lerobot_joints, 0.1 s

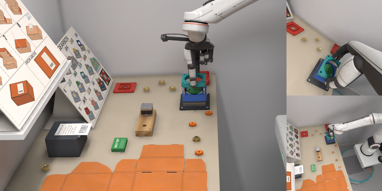R joints 16 -1 121 -62 67 81, 474 -243 912, 1 0 -100, -2 -100 0, 87, tips 22 13 177, 34 121 178, 9 121 178, -14 61 79, -31 59 73. Torso joints 405. Base. Camera 423 1433 1677, 13 -89 -44, -99 -11 -9
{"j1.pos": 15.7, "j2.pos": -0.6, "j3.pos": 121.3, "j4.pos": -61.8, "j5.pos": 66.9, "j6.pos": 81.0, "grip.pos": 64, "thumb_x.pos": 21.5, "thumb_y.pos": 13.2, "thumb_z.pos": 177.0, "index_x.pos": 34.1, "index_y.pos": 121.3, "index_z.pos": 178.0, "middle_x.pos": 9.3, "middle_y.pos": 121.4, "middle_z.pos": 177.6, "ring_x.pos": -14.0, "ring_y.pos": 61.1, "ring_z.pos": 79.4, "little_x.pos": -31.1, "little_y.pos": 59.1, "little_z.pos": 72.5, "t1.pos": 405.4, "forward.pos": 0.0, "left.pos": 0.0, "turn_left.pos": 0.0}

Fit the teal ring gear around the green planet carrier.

{"j1.pos": 15.9, "j2.pos": -0.5, "j3.pos": 121.5, "j4.pos": -61.7, "j5.pos": 66.4, "j6.pos": 81.2, "grip.pos": 53, "thumb_x.pos": 21.7, "thumb_y.pos": 29.1, "thumb_z.pos": 176.0, "index_x.pos": 32.6, "index_y.pos": 113.0, "index_z.pos": 177.9, "middle_x.pos": 8.3, "middle_y.pos": 114.3, "middle_z.pos": 177.6, "ring_x.pos": -14.2, "ring_y.pos": 61.5, "ring_z.pos": 79.1, "little_x.pos": -30.6, "little_y.pos": 59.1, "little_z.pos": 72.6, "t1.pos": 405.4, "forward.pos": 0.0, "left.pos": 0.0, "turn_left.pos": 0.0}
